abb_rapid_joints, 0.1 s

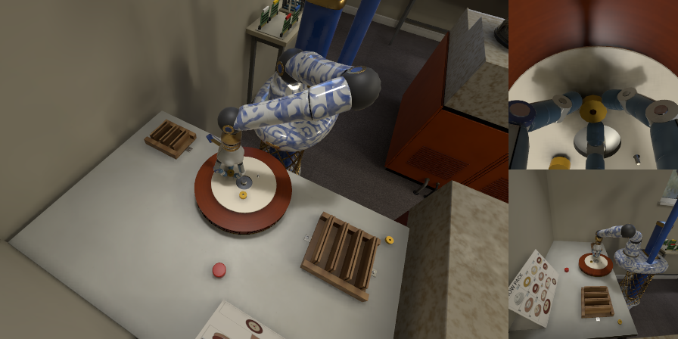R joints -52 64 -76 130 78 63 147, 405 -45 88, 1 0 -100, -78 63 0, 26, tips 0 -21 146, 19 8 146, -18 13 147. Torso joints 579. Base. Camera 819 199 810, -53 -20 -82, -46 88 8
MoveAbsJ [-52.1,64.4,-75.7,129.8,78.1,63.3,147.2], vmax, fine, tool0;
g_MoveTo 26.0;
Set_thumb [0.0,-21.1,146.3];
Set_index [18.5,7.6,146.3];
Set_middle [-17.6,13.0,147.1];
Set_torso [579.3];
Set_base [0.0,0.0,0.0];

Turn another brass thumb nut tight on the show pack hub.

MoveAbsJ [-52.7,63.4,-77.1,129.8,76.4,63.8,147.0], vmax, fine, tool0;
g_MoveTo 42.9;
Set_thumb [0.0,-31.1,146.3];
Set_index [27.5,15.6,146.3];
Set_middle [-26.6,17.0,147.1];
